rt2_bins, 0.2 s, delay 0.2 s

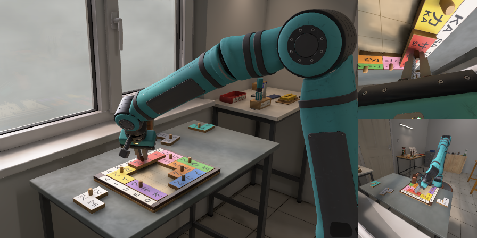R 780 -7 48, 32 -43 -85, 80 60 1, 11. Camera -62 665 534, 67 -67 -31, -71 -71 1

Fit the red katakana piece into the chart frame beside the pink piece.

0 129 128 125 128 128 128 255
